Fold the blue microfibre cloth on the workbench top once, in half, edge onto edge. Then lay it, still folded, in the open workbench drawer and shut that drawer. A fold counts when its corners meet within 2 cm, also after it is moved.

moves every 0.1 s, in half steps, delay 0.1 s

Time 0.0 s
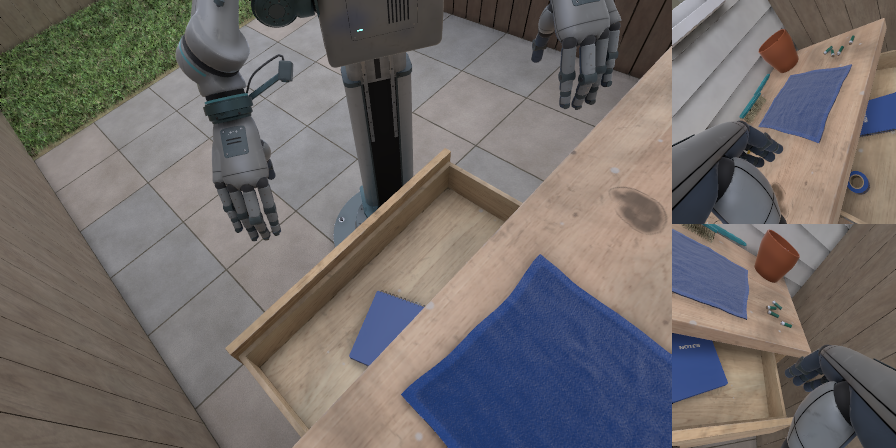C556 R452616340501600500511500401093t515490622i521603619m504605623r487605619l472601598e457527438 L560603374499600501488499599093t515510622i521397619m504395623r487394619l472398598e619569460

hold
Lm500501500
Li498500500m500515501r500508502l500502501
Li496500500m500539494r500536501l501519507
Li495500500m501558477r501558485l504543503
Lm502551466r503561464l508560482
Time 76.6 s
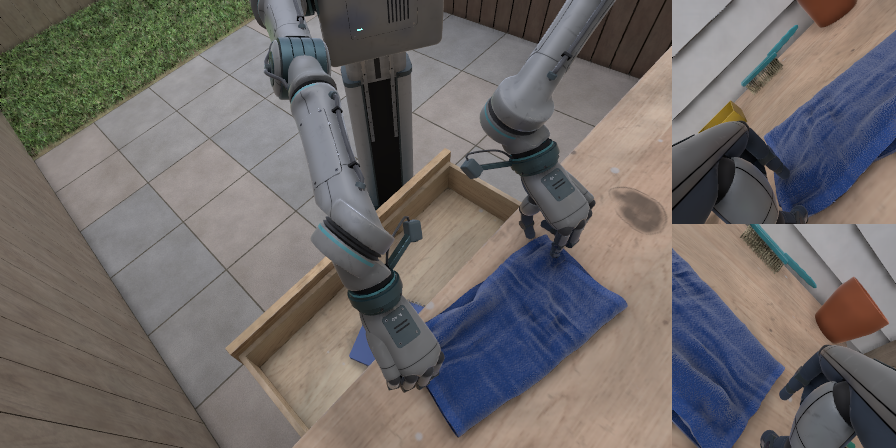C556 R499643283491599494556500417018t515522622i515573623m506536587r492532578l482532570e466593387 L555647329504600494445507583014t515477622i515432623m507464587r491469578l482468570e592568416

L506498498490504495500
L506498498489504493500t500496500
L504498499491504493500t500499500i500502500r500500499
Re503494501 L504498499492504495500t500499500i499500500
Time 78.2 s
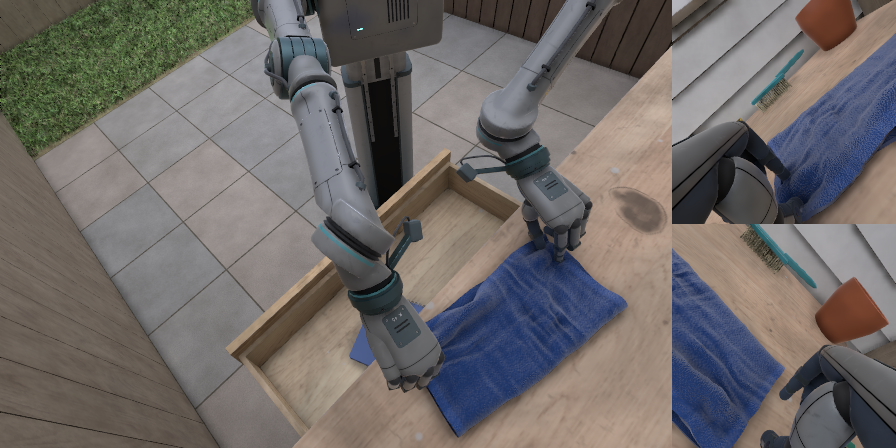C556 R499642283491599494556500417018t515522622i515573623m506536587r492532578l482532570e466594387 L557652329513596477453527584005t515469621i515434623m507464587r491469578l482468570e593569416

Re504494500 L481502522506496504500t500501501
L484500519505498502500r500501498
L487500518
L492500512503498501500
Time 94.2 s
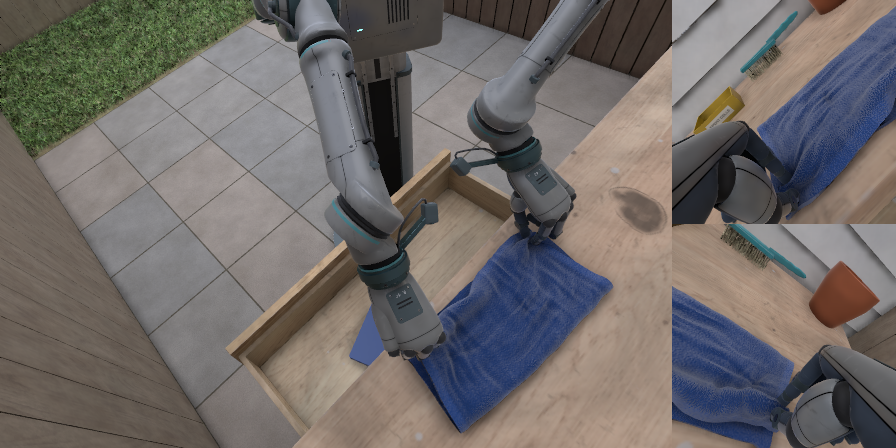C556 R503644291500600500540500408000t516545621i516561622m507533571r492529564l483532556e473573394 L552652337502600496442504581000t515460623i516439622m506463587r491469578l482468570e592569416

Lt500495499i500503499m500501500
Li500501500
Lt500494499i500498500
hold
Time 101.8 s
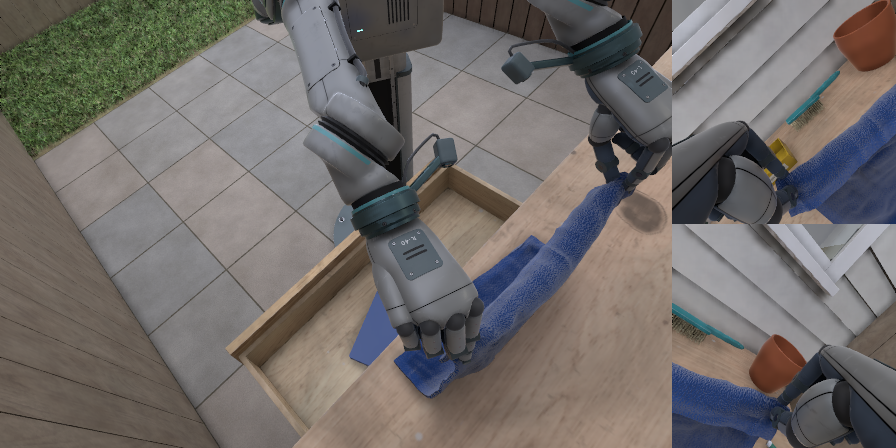C556 R511603275515592464536461415000t516546621i516561622m507533571r492529564l483532556e471568395 L563603321507599489443513581000t516456620i516440622m507467570r492471564l483469557e589554424

R533586464474498488500 L535582463e508546471
R522584473474498488500 L524580474500500500500
R502574489484502491500 L509570490501500504500
R489560504495502498500 L494558507504500505500
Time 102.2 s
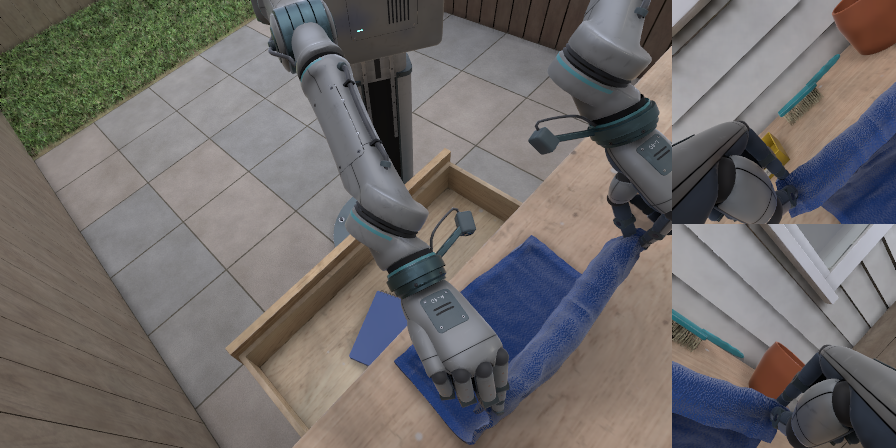C556 R519622267522583449533444424000t516546621i516561622m507533571r492529564l483532556e470584389 L571621313508599489443513581000t516456620i516440622m507467570r492471564l483469557e590564417

R486548520510498505500 L482548520508500505500
R483540528523498510500 L476540526512500508500
R475532531531500514500 L475534529512500508500
R471528530534500515500 L473530531509500507500
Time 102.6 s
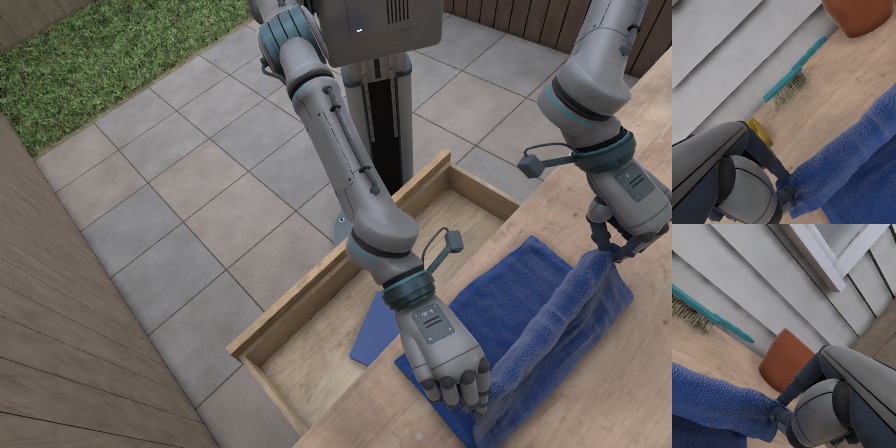C556 R516633270520587454534450421000t516546621i516561622m507533571r492529564l483532556e467583389 L567632316503600495443506582000t516456620i516440622m507467570r492471564l483469557e591567416

R467522532534502515500 L468526534
R463522533532502516500 L465524537
R467520532531500514500 L467520536
R471520530528500513500 L470520533
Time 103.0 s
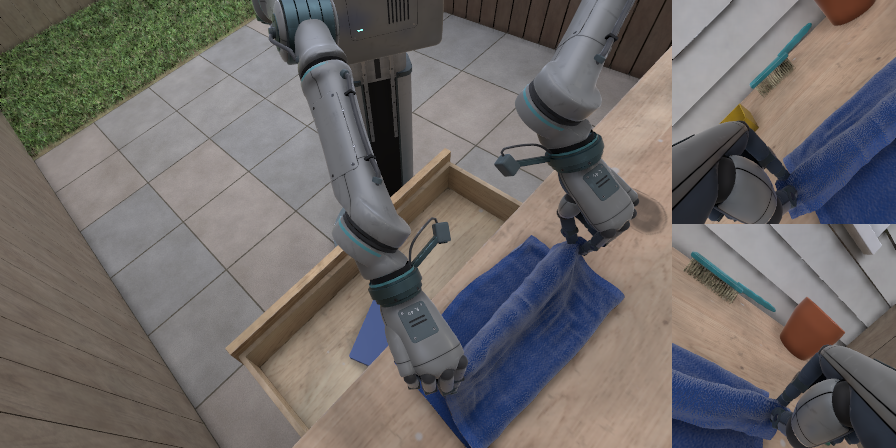C556 R508639278510597476538474411000t516545621i516561622m507533571r492529564l483532556e472579391 L561638324500600499442501582000t516456620i516440622m507467570r492471564l483469557e592567417

R479516523521500511500 L477516524
R486508514514500508500 L484510515
R492504507508500503500t502521489 L494504507
hold
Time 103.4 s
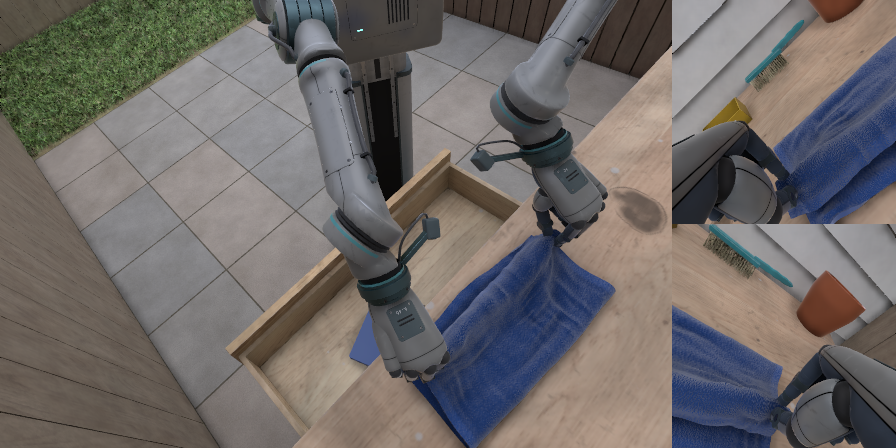C556 R503643283503600492539492408000t516545621i516560622m507533571r492529564l483532556e471580391 L556642329500600499442501582000t516456620i516440622m507467570r492471564l483469557e592566417

L500500500501500502500
hold
hold
hold
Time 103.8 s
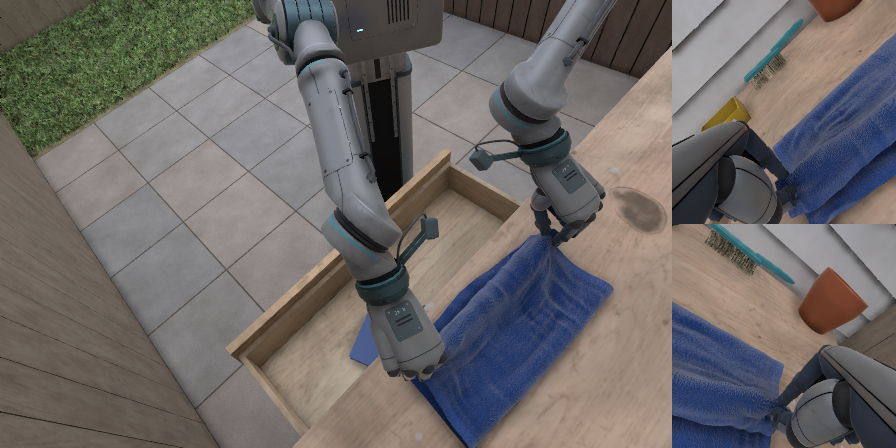C556 R503643284503600494539493408000t516545621i516560622m507533571r492529564l483532556e471580391 L556642329500600500442500582000t516456620i516440622m507467570r492471564l483469557e592567417

hold
R493498505503498501500 L494498507
R485498510503494501500 L487498511499502498500
R474496516505492502500 L479498517
R472498521508490503500e491474505 L474498521497502499500
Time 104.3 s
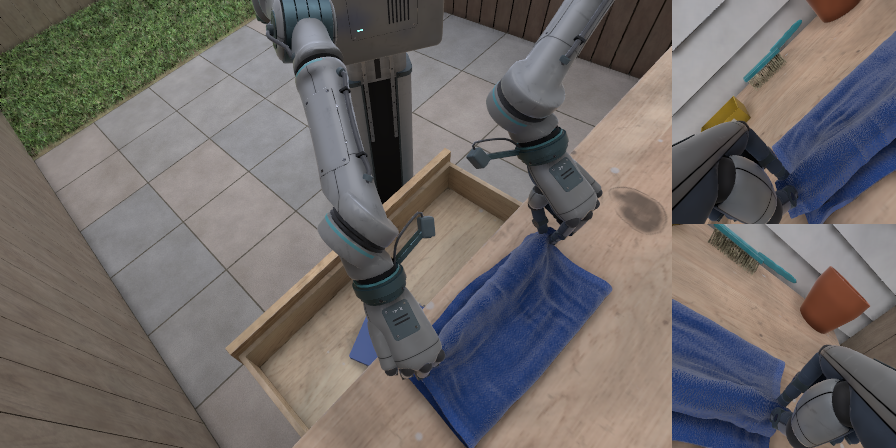C556 R502643285502600495541494409000t516545621i516560622m507533571r492529564l483532556e470579391 L555642331500600500443500582000t516456620i516440622m507467570r492471564l483469557e592566417

R480504514505492502500e494486502 L480504516
R491512505503494501500e496502500 L491512505
R499520498 L501520497
R503526492 L506526493
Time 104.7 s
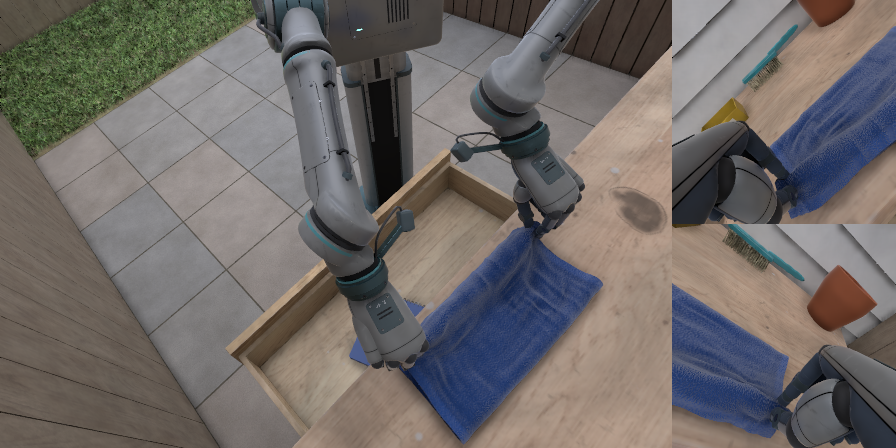C556 R497643288501600498546498411000t516545621i516560622m507533571r492529564l483532556e469576391 L551642334501600498444502583000t516456620i516440622m507467570r492471564l483469557e591565417

R508526488 L507526491
R510524488 L510522486
R510520486 L511520485
R511518485 L512518487
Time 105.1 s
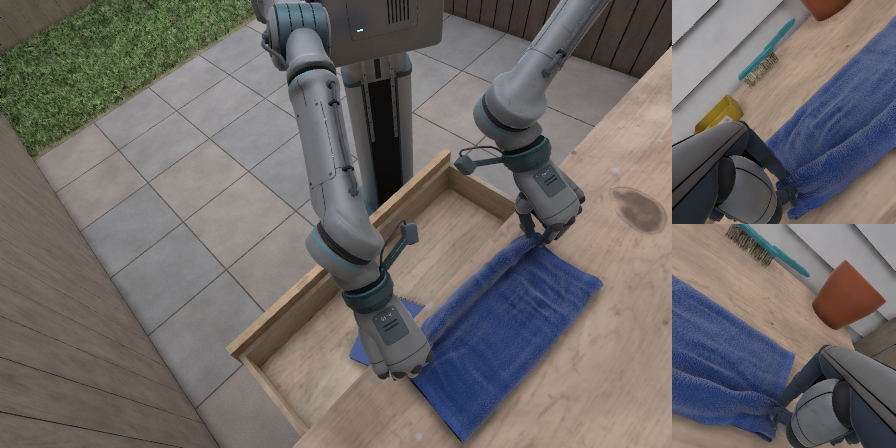C556 R499649286501600499547498412000t516545621i516560622m507533571r492529564l483532556e468583389 L552648332501600498443502582000t516456620i516440622m507467570r492471564l483469557e591568416

R511514489 L508512488
R506508493 L505508492
hold
hold
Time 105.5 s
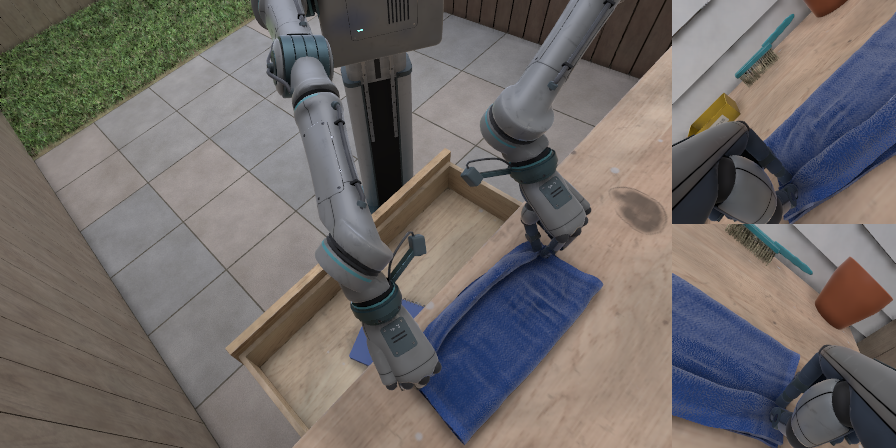C556 R501652283501600499547498412000t516545621i516560622m507533571r492529564l483532556e467594388 L554651329501600498444502583000t516456620i516440622m507467570r492471564l483469557e591570414

hold
hold
Rt502515492i503483494m500499501r500500501l500500502 Lt501488494i502512496m500500502r499500501l500500502
Rt500497498i500497499m500500507r500499505l501500507 Lt500504499i500500499m500499507r499499505l501501505
Rt499481501i499510501m500501509r500501510l500500509 Lt499518502i499489501m500498510r499499506l500499511
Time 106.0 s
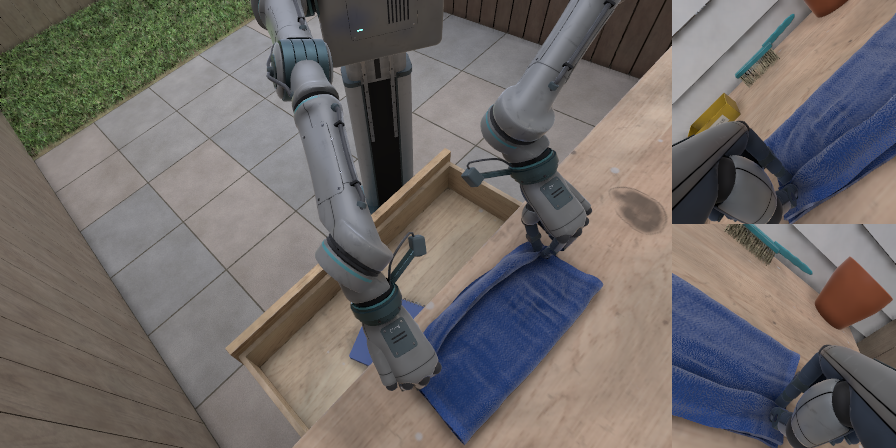C556 R501652283501600499547498412000t516545621i517560622m507533571r492529565l483531557e467595387 L554651329501600498444502583000t516456620i516440622m507467571r492471565l483469557e591570414

Rt499477501i498514501m500503513r500501507l500500508 Lt499522502i499487501m500497512r499498511l499499512
Rt499479501i499514501r500501505 Lt499522502i499487501l499498509
Rt500490500i500506500m500502507r500501503 Li500494501m500499506r500499504
Rt500497500m500501503r500501503l500500502 Lt500503500m500499503r500499501
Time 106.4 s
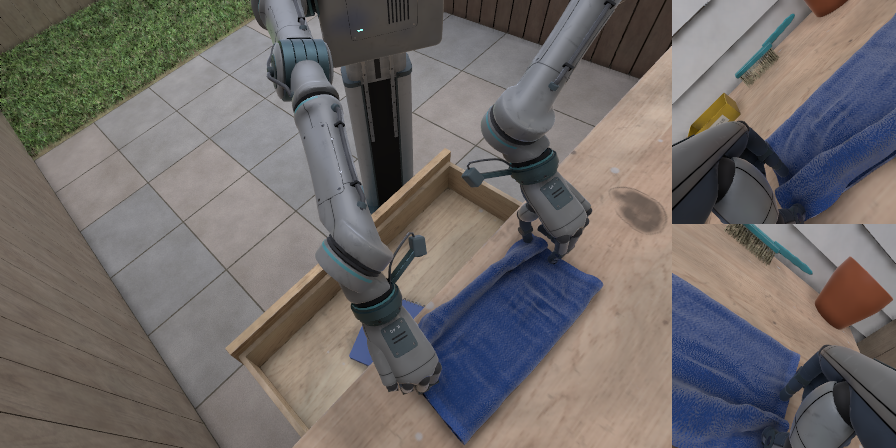C556 R501652283501600499547498412017t515523622i515573623m507536585r492530574l483531565e467595387 L554651329501600498444502582018t515479622i515427623m507464584r491469577l482468569e591570414

Rl500501502
Rr499501502l499501505 Lt500497500m500499501
Ri499501500
Rt500505499i500498500m500500499l500500502
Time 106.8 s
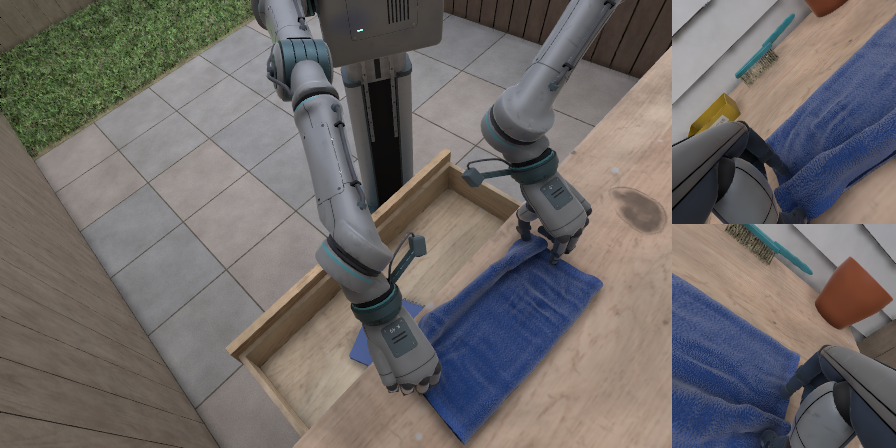C556 R501652283501600499547498412018t515521622i516573623m507536587r491531577l482532569e467595387 L554651329501600498444502582019t515479622i516426623m507463586r491468578l482468570e591570414

Rt501510498i501493499m500499496r500499496l501500498
Rt501513497i501489499m500498496l502499496
Rt501508498i501493499m500498496
R500498500t500502500i500499500m500498496r500499496l502500496 L500498500
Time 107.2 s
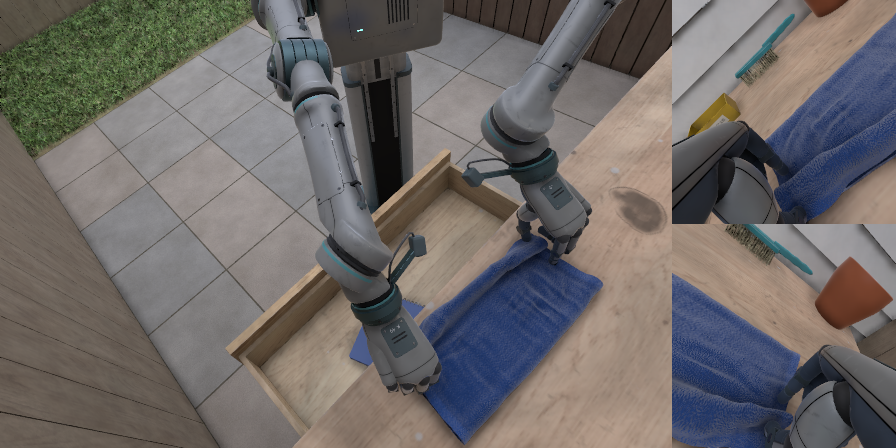C556 R501652283501600499547498412003t516532620i516565622m507535583r491530575l483531567e467595387 L554651329501600498444502583019t515479622i516426623m507463586r491468578l482468570e591570414

Rt499498502m500498496r500499496l501499496
Rt499489503i499508501m500500499r500500499l501500500 L500498500
R500498500i499508501m500501503r500501503l499502507 L500498500
R500488500r500501503 L500488500
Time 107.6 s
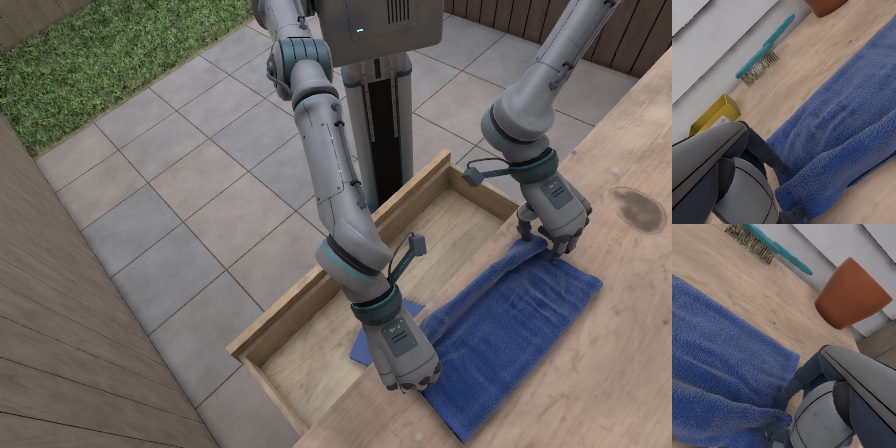C556 R501651283501600499547498412009t515527622i516569622m507533580r491530573l483531564e467594387 L554650329501600498444502583019t515478622i516426623m507463586r491468578l482468570e591570415

R500474500m500501503r500501503 L500474500
R500470500m500501503r500501502 L500470500e505492507
R500472500m500501503 L500474500e504496505
R500484500m499501503l500500501 L500484500
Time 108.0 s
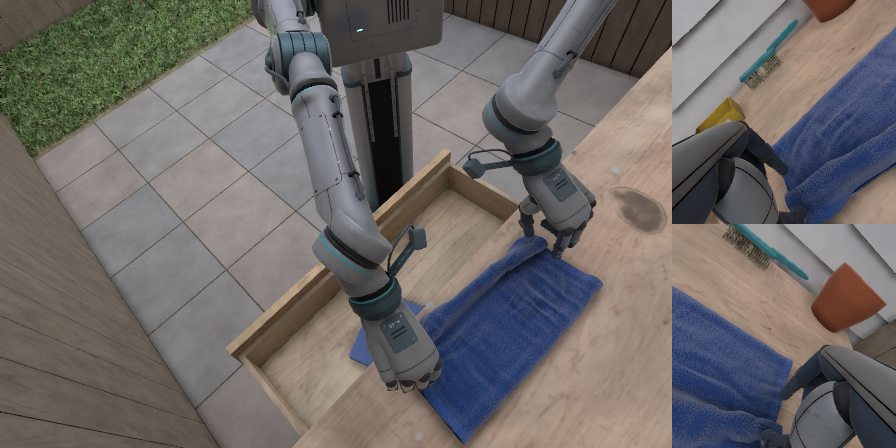C556 R501646283501600499547498412017t515522622i515573623m507535584r491531578l482533570e467592388 L554645329501600498444502583019t515478622i516426623m507463586r491468578l482468570e591568416

Rm499501502
hold
hold
R500508500498500505500t500503499i500499500r500500499 L503508501t500499500i499502500
R503516501497500510500m500500499r500499498l501500499 L504518500502500499500
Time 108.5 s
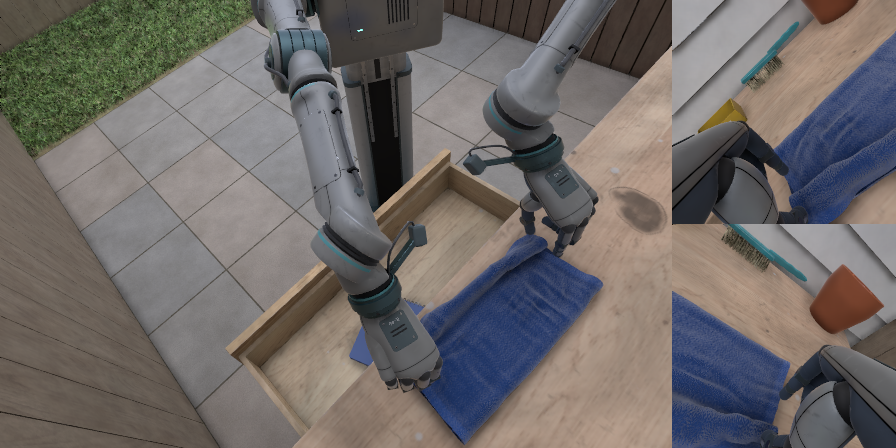C556 R501645283501600499547498412018t515522622i515573623m506536587r491532579l482533570e467591388 L554644329501600498444502583019t515478622i516426623m507463586r491468578l482468570e591568416

R504522500496500512500r500499499l501500500 L509526501503500501500
R506528498494500513500t500501500r500499498l501500499 L508530499t500499500i500501500
R505528496497500510500m500500499 L507528497
R503522497r500500498e483562494 L507522495
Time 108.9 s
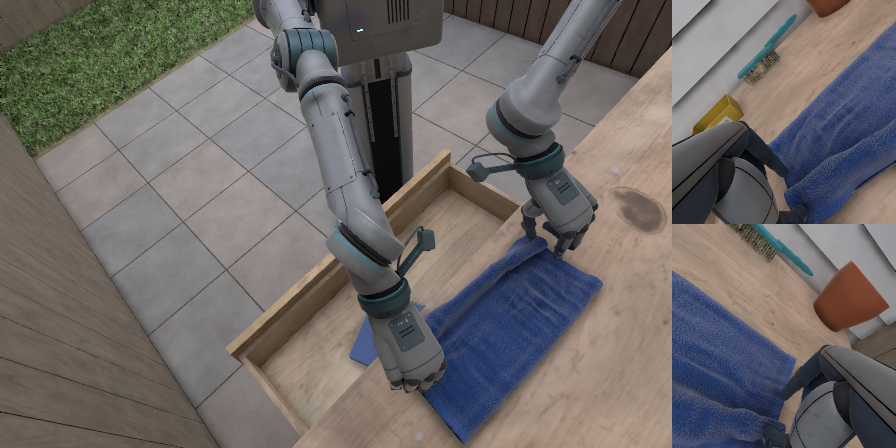C556 R501650283493600496547499412015t515524621i515573623m506536586r492531578l482532570e470592388 L555649329500600500444500583017t515478622i515428623m507463586r491468578l482468570e592570415

R502518499t500498500m500500501r500500501l500500502 L503516497
R502510499l500500502 L501510497
Re503500501 Le499506498
R502506499501500502500t500498501i499499500e503490501
